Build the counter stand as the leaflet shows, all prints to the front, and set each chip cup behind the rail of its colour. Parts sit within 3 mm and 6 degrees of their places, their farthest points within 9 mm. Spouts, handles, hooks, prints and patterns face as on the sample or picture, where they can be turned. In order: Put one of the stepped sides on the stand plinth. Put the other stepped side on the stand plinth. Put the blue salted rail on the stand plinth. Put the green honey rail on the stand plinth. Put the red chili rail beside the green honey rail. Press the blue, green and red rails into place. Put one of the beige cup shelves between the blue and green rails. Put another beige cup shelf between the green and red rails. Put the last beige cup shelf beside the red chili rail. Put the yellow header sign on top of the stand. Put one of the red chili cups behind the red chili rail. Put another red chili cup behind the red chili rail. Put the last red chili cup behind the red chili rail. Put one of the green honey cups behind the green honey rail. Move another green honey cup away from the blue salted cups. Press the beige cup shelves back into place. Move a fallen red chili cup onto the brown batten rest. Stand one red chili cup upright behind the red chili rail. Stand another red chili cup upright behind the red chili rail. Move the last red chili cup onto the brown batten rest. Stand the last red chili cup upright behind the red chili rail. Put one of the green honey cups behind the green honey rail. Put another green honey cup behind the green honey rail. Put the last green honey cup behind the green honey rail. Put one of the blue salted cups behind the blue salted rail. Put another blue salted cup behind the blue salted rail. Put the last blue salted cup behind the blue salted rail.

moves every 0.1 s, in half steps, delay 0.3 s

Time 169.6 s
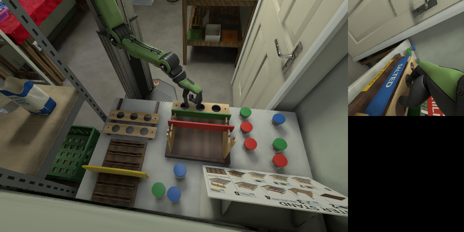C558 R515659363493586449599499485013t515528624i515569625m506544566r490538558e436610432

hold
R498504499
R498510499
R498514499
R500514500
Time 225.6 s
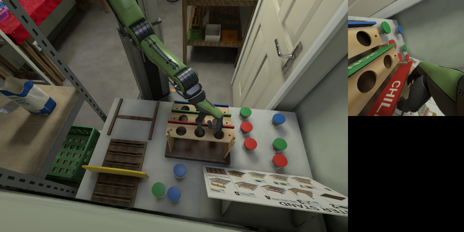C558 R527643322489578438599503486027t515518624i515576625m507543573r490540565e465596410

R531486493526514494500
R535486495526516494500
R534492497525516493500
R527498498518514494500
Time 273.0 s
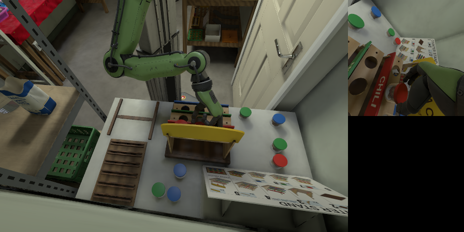C558 R521629323463584461583512446056t515511624i524582625m507582625r490540565e451601373

R600526480502482492500
R597534475502484492500
R596538472500486492500
R595542470500488492500
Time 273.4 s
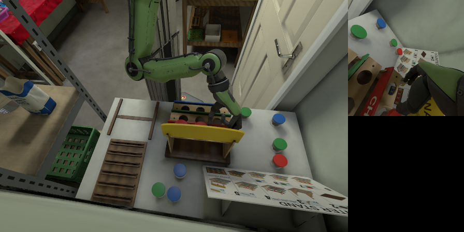C558 R540631320470585457591512460056t515511624i524582625m507582625r490540566e471609377

R593544469500488492500
R593544469498490491500
R588544470498490491500
R586544469498490493500
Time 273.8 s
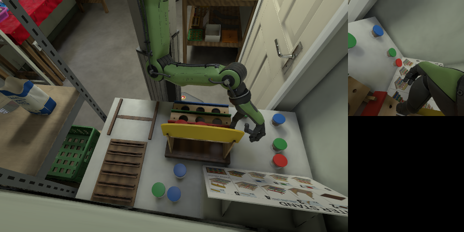C558 R560639314479587455595507469056t515511624i524582625m507582625r490540566e489611378

R579544472497490495500
R574542476497492495500
R567542478497494495500
R560540480497494495500
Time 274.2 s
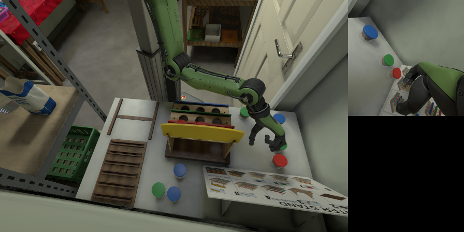C558 R579648307486587453597503476056t515511624i524582625m507582625r490540566e505608376

R548538485499494498500
R539536489498494499500
R528530492
R516520494499496502500
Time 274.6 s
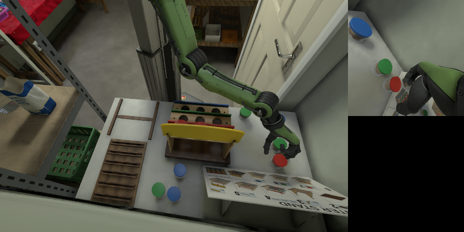C558 R592657303491587451598500481056t515511624i524582625m507582625r490540566e517602372

R508512500
R504504501
hold
hold
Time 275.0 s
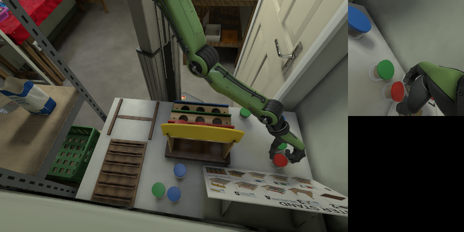C558 R597662301492587451599501484056t515511624i524582625m507582625r490540566e523598369

hold
R500508500
R502516501
R502520501
R502522501
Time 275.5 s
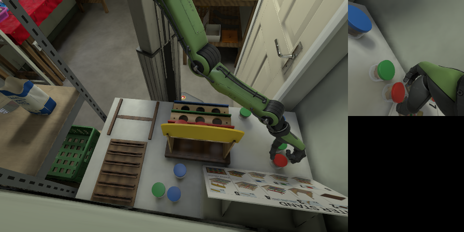C558 R598663301492587451599501484056t515511624i524582625m507582625r490540566e523598369

R500520500
R500514500
hold
hold
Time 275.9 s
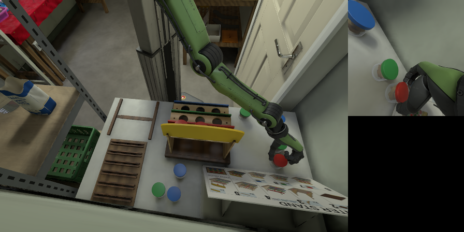C558 R598667301492587451599501485056t515511624i524582625m507582625r490540566e525596368

R501500502
hold
hold
hold
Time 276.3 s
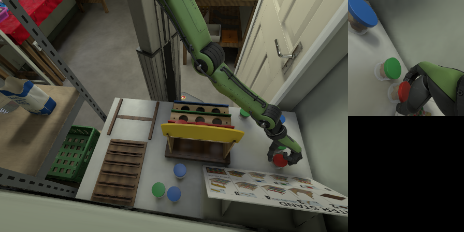C558 R598668301492587451599500485056t515511624i524582625m507582625r490540566e526595368

Rt500505500i500495500m500495500
hold
Rt500505500i500495500m500495500
Rt500504500i500495500m500495500
Rt500499500i499500500m500498500
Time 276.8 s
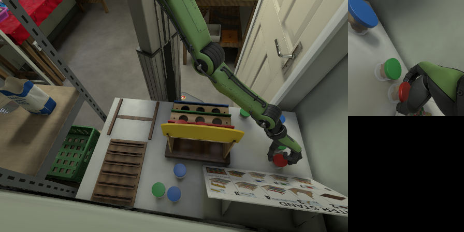C558 R598668301492587451599500485049t515515624i524578625m507579625r490540566e526595368

Rt500504500i499499500
Rt501510499i499497500m499497499r500500498
Rt501513498i500494499m499496498r500500497
R500496500m500495498r500500497
R500490500t500512498i500492499m500493499r500500497
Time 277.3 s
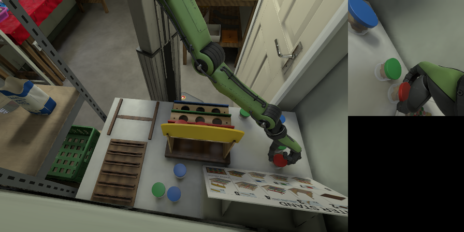C558 R598668301492587451599500485046t515516625i523577626m506577626r490540565e526595368

R498480501499500498500r500500497
R493472502499502498500r500500497
R486464504499504496500
R477458508499504496500r500501497
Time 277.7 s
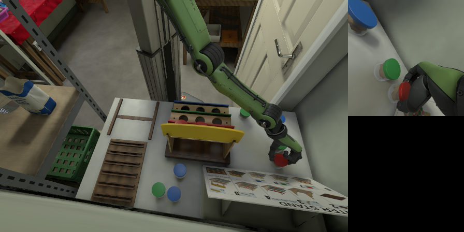C558 R598666301492587451599500485045t515516624i524576625m506576625r490540561e524597369

R467458513499504496500
R460456515499506496500
R454454515499506496500r500501498
R447450517499506498500
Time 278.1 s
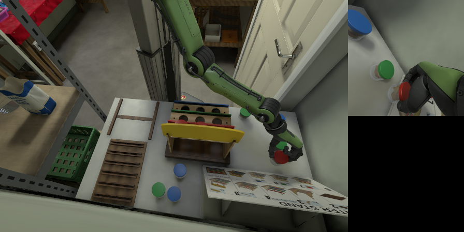C558 R594658303493586450598497482045t515516624i524576626m506576626r490541558e516603373

R441448522499506498500
R436446525499508498500
R431446527499508498500
R426444530498508499500
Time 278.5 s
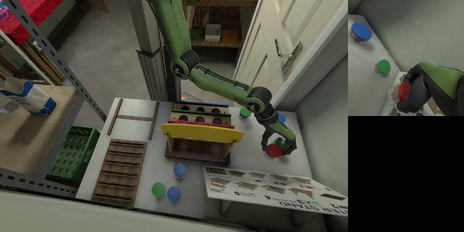C558 R583648307493586450597494477045t515516624i524576626m506576626r490542556e503609377

R422442531498508499500
R417440532498508501500
R413446532499510502500
R409454533501512504500
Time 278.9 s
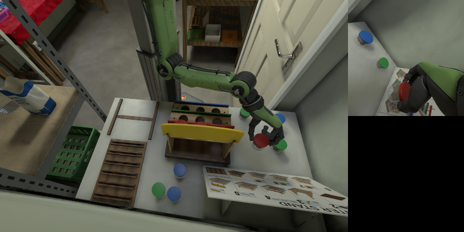C558 R568637313492586449596493472045t515516624i524576626m506576626r490542556e488611380

R407470524502512507500
R409488512502514509500
R422504502502514509500
R445512496503512505500
